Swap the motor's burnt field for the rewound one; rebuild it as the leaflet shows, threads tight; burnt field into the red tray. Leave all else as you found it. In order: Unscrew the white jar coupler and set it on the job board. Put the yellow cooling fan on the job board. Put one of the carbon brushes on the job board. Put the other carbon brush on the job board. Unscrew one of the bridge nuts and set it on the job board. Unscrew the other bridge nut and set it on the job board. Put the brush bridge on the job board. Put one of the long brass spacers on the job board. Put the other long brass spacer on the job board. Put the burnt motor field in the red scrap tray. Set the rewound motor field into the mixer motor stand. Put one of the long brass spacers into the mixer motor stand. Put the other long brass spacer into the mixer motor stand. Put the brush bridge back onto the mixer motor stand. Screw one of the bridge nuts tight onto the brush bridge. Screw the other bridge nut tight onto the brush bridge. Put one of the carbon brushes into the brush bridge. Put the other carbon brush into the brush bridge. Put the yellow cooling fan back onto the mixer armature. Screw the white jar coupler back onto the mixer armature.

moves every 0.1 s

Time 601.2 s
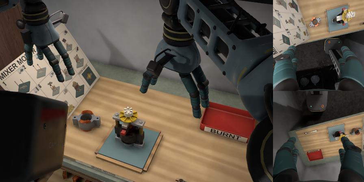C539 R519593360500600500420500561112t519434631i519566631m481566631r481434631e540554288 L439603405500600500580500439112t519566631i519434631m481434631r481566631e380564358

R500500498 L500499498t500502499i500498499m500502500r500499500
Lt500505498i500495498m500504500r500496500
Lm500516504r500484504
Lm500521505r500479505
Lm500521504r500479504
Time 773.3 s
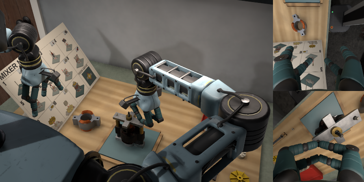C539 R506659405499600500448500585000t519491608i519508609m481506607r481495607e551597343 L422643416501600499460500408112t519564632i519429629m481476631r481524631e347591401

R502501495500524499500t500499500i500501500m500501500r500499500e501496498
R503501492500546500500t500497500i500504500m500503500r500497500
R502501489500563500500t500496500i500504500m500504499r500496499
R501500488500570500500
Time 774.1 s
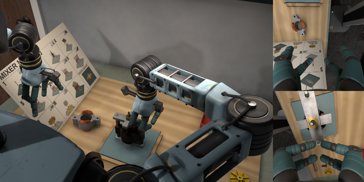C539 R506659399500600500566500575009t519487608i519512608m481511608r481489608e553596339 L422642416501600499460500408112t519564632i519429629m481476631r481524631e347591401

R490500493500573500500
R490499495500569500500
R492499497500550500500
hold
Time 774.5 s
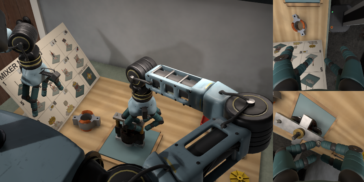C539 R503660398500600500599500514010t519487609i519513609m481512609r481488609e553595340 L422643416501600499460500408112t519564632i519429629m481476631r481524631e347591401

hold
hold
hold
hold
Rt500505500i500495500m500495500r500505500
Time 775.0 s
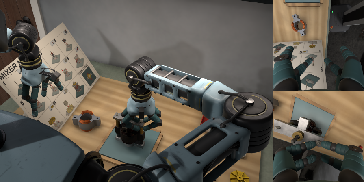C539 R502659398500600500600500499009t519487609i519513609m481512609r481488609e552595341 L422643416501600499460500408112t519564632i519429629m481476631r481524631e347591401

hold
Rt500505500i500495500m500495500r500505500
Rt500500499i500500499m500495500r500505500
Rt500501499i500498498m500499499r500501499
Rt500503498i500495497m500496497r500504497
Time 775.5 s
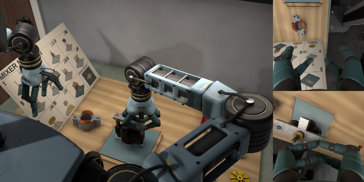C539 R502659398500600500600500499002t519491609i519509609m481507609r481493609e553595341 L422643416501600499460500408112t519564632i519429629m481476631r481524631e347591401

R502500499500488500500m500497497r500503497
R506500500500465500500
R509501501500445500500t500504498i500494497m500496498r500504498
R510501503500433500500i500493496m500496497r500504497e502500497
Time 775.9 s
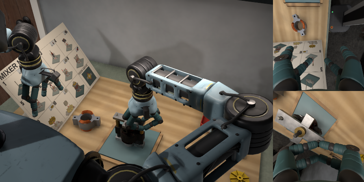C539 R504659398500600500595500530001t519492609i519509609m481506608r481494608e553595340 L422643416501600499460500408112t519564632i519429629m481476631r481524631e347591401

R509501506500429500500t500505497m500495497r500505497e500498500
R508501508500427500500
R506501509500427500500i500492495m500494496r500506496
R504501510500427500500t500506496i500491494m500494495r500506495
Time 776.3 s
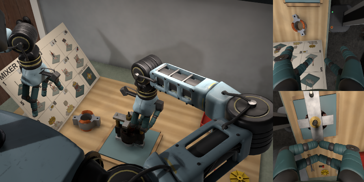C539 R507659400500600500541500591000t519492609i519509609m481506608r481494608e553595340 L422643416501600499460500408112t519564632i519429629m481476631r481524631e347591401

R501501511500427499500
R499501511500427499500t500507495i500490492m500493494r500507494
R498501509500439500500
R498501505500462500500i500489492m500492494r500508494
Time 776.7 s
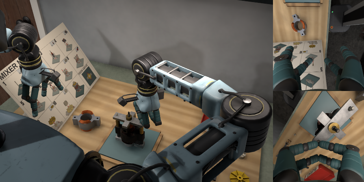C539 R507659404500600500461500592000t519492609i519509609m481505607r481495607e551596342 L422643416501600499460500408112t519564632i519429629m481476631r481524631e347591401

hold
hold
hold
hold
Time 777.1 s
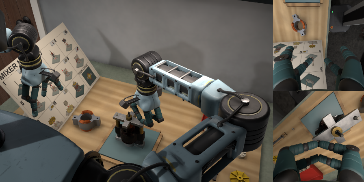C539 R506659405500600500448500585000t519492609i519508609m481505607r481495607e551597343 L422643416501600499460500408112t519564632i519429629m481476631r481524631e347591401

Rt500506496i500491494m500494496r500506496
R500501499500505500500t500502499i500497498m500498499r500502499
R502501496500524500500t500499500i500501500m500501500r500499500e502497497
R502501492500547500500t500496500i500504500m500503500r500497500e504496494
R502501489500563499500t500495500i500505500m500504499r500496499
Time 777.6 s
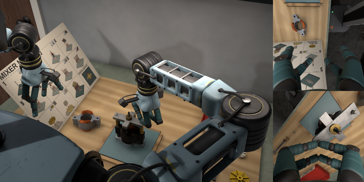C539 R507659404499600500468500595002t519491608i519509608m481507608r481493608e552596342 L422643416501600499460500408112t519564632i519429629m481476631r481524631e347591401

R500500488500571499500
R498499487500573500500i500502500
R496499488500573500500m500503500r500497500
R493500489500573500500m500503501r500497501
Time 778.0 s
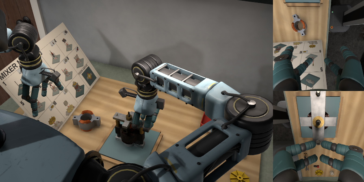C539 R506659400500600500548500587010t519487609i519513609m481510607r481490607e553596340 L422643416501600499460500408112t519564632i519429629m481476631r481524631e347591401

R491500491500573500500e500497500
R490500493500573500500m500501501r500499501e498496503
R490499495500569500500m500501501r500499501
R492499496500549500500
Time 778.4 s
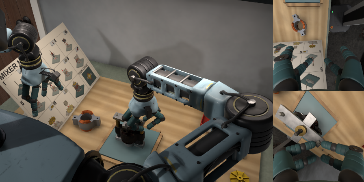C539 R503659398500600500597500522010t519487609i519513609m481513608r481487608e553595340 L422643416501600499460500408112t519564632i519429629m481476631r481524631e347591401

R496499498500527500500
hold
R500500499
hold
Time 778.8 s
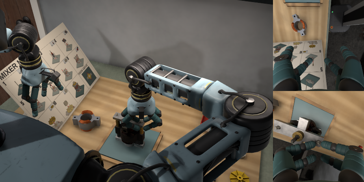C539 R502659398500600500600500499010t519487609i519513609m481513609r481487609e553595341 L422643416501600499460500408112t519564632i519429629m481476631r481524631e347591401

hold
Rt500505500i500495500m500496500r500505500
hold
Rt500505500m500495500
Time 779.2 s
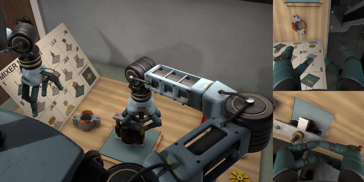C539 R502659398500600500600500499003t519490609i519510609m481510609r481491609e553595341 L422643416501600499460500408112t519564632i519429629m481476631r481524631e347591401

Rt500499500i500500501m500495500r500505500
Ri500501500r500505500
Rt500501499i500498499m500499499r500501499
Rt500504498i500496497m500498497r500502497
hold
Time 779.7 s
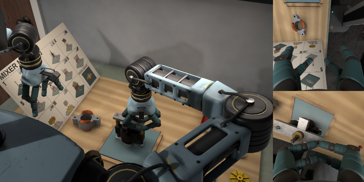C539 R502659398500600500600500499001t519491608i519509608m481507608r481493608e553595341 L422643416501600499460500408112t519564632i519429629m481476631r481524631e347591401

R502500499500487500500r500502498
R506500500500465500500i500496498m500497498r500502498
R509500501500444500500r500503498
R510500503500433500500t500503498i500495497m500496498
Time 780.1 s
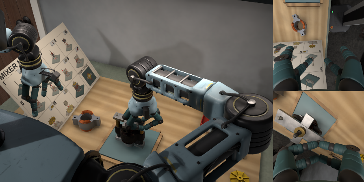C539 R504659398500600500595500531001t519491608i519508608m481507607r481494607e553595340 L422643416501600499460500408112t519564632i519429629m481476631r481524631e347591401

R509500506500428500500t500504498i500494497r500504498e500500500
R508500508500427500500i500494496m500495497r500505497e498500503
R506500509500427500500e498500503
R503500510500427500500t500505497i500492495m500494496r500506496e496500506
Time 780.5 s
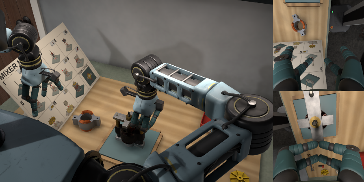C539 R507659400500600500541500591001t519492609i519508608m481506607r481494607e553595340 L422643416501600499460500408112t519564632i519429629m481476631r481524631e347591401

R501500510500427500500
R499500510500427500500t500506496i500491494m500493495r500507495
R498500508500440500500
R498501505500462500500t500507495i500490492m500492494r500508494
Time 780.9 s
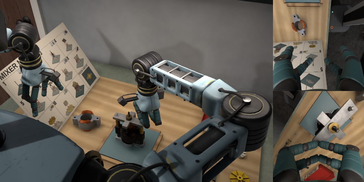C539 R507659404500600499461500592000t519492609i519508608m481506607r481495607e551596342 L422643416501600499460500408112t519564632i519429629m481476631r481524631e347591401

hold
hold
hold
hold
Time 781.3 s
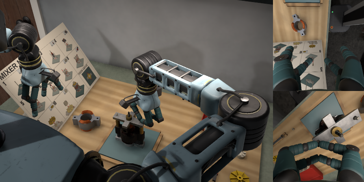C539 R506659405499600499448500585000t519492609i519508608m481506607r481495607e551596343 L422643416501600499460500408112t519564632i519429629m481476631r481524631e347591401

Rt500505497i500492495m500494496r500506496
R501500498501505499500t500502499i500497499m500498499r500502499
R502500495501524499500t500499500i500501500m500501500r500499500
R503501492500547500500t500496500i500504500m500503500r500497500
R502501489500563500500i500505500m500504499r500496499e504498494
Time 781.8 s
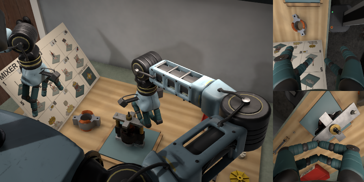C539 R507659404500600500468500595002t519491608i519509608m481507608r481493608e552596342 L422643416501600499460500408112t519564632i519429629m481476631r481524631e347591401

R500500487500570500500t500496500e504498494
R498499487500572500500e503497495
R496499488500573500500m500502500r500497500e503497495
R493499489500573500500m500502501r500497501
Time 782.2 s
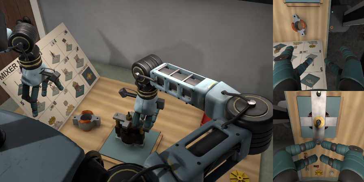C539 R506659400500600500548500588010t519487608i519513608m481510607r481490607e553595340 L422643416501600499460500408112t519564632i519429629m481476631r481524631e347591401

R492499491500573500500t500500501m500502502r500498502
R490499493500573500500m500502502
R490500495500570500500r500499501
R492500497500550500500
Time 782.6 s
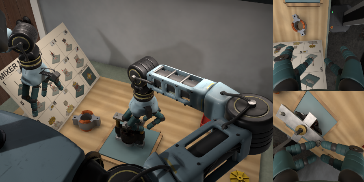C539 R503659398500600500597500523011t519487609i519513608m481512609r481488609e553595340 L422643416501600499460500408112t519564632i519429629m481476631r481524631e347591401

R495500498500527500500i500500501
hold
hold
hold
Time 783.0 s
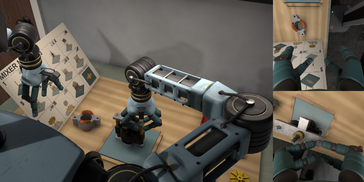C539 R502659398500600500600500499011t519487609i519513609m481513609r481487609e553595340 L422643416501600499460500408112t519564632i519429629m481476631r481524631e347591401

hold
Rt500505500i500495500m500495500r500505500
hold
Rt500505500i500495500m500495500r500505500
Rt500500499i500500499m500495500r500505500
